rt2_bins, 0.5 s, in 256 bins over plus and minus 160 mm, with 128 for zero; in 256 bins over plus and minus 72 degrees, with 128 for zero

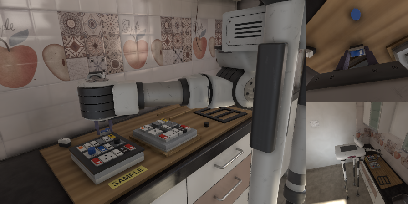R 755 148 881, -1 0 -100, -40 -92 0, 44. Base. Camera 7 514 1219, 72 -64 -27, -67 -74 -7

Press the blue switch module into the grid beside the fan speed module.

0 87 90 181 128 128 93 186 128 128 128
